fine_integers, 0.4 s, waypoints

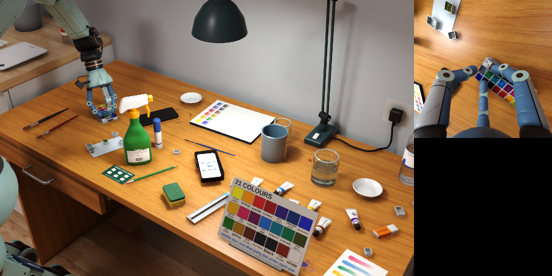R 488 12 784, -17 -37 -91, 37 83 -41, 30, tips 0 -21 147, 21 13 148, -20 13 148. Base. Camera -486 -1078 1615, 68 47 -56, 56 -83 -1
48817,1231,78399,-6251,-29205,6211,3031,0,-2052,14678,2068,1326,14782,-2048,1324,14779,0,0,0

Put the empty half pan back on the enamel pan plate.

45386,-2916,80415,-11838,-26659,5652,2658,0,-2111,14713,1897,1147,14715,-1803,1014,14706,-10,-13,-1
